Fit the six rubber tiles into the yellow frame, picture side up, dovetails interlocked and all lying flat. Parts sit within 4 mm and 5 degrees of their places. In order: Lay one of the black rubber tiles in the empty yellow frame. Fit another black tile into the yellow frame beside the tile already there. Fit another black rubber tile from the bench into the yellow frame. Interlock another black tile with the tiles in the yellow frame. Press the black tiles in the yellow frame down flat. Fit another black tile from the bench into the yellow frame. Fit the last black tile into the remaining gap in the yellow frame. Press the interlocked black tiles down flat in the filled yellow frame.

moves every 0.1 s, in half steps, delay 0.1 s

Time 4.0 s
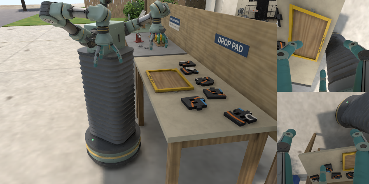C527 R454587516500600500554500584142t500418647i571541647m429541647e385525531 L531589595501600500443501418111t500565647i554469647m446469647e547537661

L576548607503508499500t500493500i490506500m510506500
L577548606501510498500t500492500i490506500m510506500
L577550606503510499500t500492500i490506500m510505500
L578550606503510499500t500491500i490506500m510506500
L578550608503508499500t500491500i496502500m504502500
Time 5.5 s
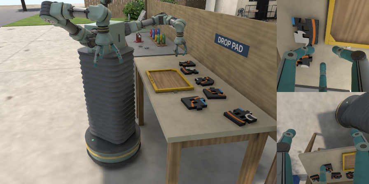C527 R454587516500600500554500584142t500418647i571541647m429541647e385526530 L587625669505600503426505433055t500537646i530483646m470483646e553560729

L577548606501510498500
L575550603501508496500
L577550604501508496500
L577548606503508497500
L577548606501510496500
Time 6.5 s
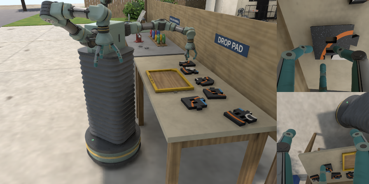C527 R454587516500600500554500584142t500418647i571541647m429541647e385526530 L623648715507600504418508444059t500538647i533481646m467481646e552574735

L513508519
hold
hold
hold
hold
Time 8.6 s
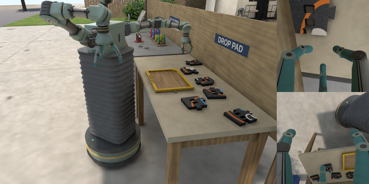C527 R454587516500600500554500584142t500418647i571541647m429541647e385526530 L615639742507600505429509430059t500538647i533481646m467481646e542571749

L438498623502470501500
L438496623500470500500
L437496625500470500500
L438496623500470500500
L443496614502474501500
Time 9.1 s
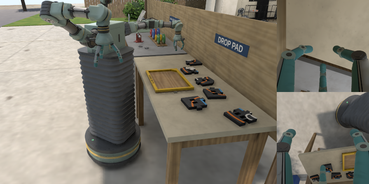C527 R454587516500600500554500584142t500418647i571541647m429541647e385526530 L601639771506600507448509415059t500538647i533481646m467481646e528576765

L451496597502476501500
L464496570502482501500
L475496544500488500500
L487496521
hold
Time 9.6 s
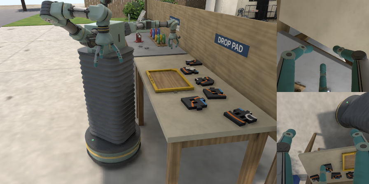C527 R454587516500600500554500584142t500418647i571541647m429541647e385525530 L592639789505600508462509408059t500538647i533481646m467481646e520578770

hold
hold
B499501497
B495505487
B491510473
L497498503500500500500 B486515459
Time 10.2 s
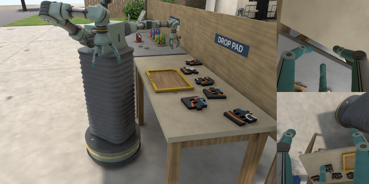C527 R451587517500600500556500583142t500418647i571541647m429541647e383525532 L595639787505600508459509409059t500538647i533481646m467481646e521578770

B482520447
B479524438
B477526432
B476527428
B476528426
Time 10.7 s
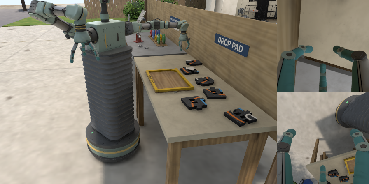C527 R418587533500600500573500569142t500418647i571541647m429541647e357526560 L618639765506600507441509420059t500538647i533481646m467481646e542578764

B477528428
B478525434
B481522442
B484518452
B488514464
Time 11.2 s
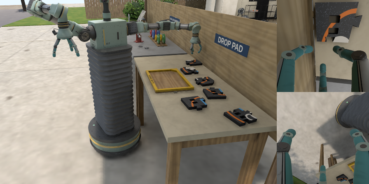C527 R388587559500600500587500549142t500418647i571541647m429541647e335526600 L639639734508600505423509437059t500538647i533481646m467481646e565578751

B493508478
B497503491
hold
hold
hold
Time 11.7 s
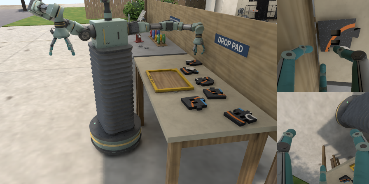C527 R382587564500600500590500544142t500418647i571541647m429541647e330526613 L642639725508600505419509442059t500538647i533481646m467481646e571578746

hold
hold
hold
hold
hold
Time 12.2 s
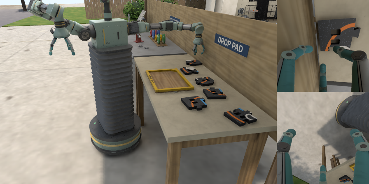C527 R382587565500600500590500544142t500418647i571541647m429541647e330525613 L642639726508600505419509442059t500538647i533481646m467481646e571578746

L496504501
L495518503
L496536507
L495548509
L496544507
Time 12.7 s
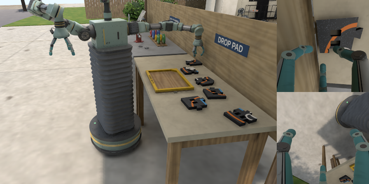C527 R382587565500600500590500544142t500418647i571541647m429541647e330525613 L642644726508600505419509442059t500538647i533481646m467481646e571579746

L496532505
L497514503
hold
hold
L496496501500498500500
hold
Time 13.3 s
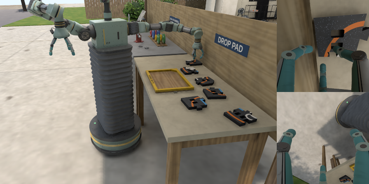C527 R382587565500600500590500544142t500418647i571541647m429541647e330525613 L642650727508600505419509442059t500538647i533481646m467481646e571579746

hold
L498506506
L497516508
L497524508498498499500
L497528503
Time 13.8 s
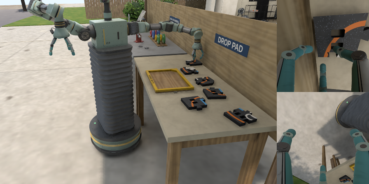C527 R382587565500600500590500544142t500418647i571541647m429541647e330526613 L642652728508600505420509441059t500538647i533481646m467481646e571579746

L497526503
L497522501t500496500i497502500m503502500
L497514501t500495500i496502500m504502500
L497508501t500495500
L497502501t500495500i496502500m504502500
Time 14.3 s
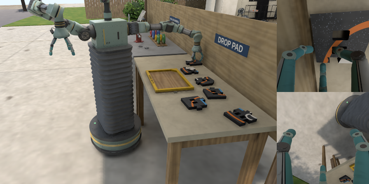C527 R382587565500600500590500544142t500418647i571541647m429541647e330525613 L642658728508600504420509440054t500535647i531483646m469483646e572580744

L497500501t500501500i496502500m504502500
Lt500501499i496502500m504502500
Lt500499500i500501500m500499500
Lt500493498i494504498m506503498
Lt500487497i488507496m512507496
Lt500485495i483510493m516510493
L498494499
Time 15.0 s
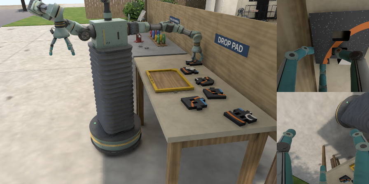C527 R382587565500600500590500544142t500418647i571541647m429541647e330525613 L642659728508600504420509440045t500531646i526484646m475485646e572580744

L498476499t500487496
L494454498
L485438493500494500500m514509494
L472434482500482500500i486509494m512508495
L451438463500464500500
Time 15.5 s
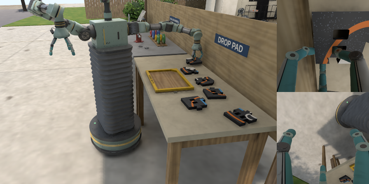C527 R382587565500600500590500544142t500418647i571541647m429541647e330526613 L641653728508600505421509439042t500531647i525485646m477486645e571580747

L430452445498446499500
L408470427497430501500e482512528
L395486417497420501500
L389494410497414501500
L386496412496414501500t500486495i487509495m511508497
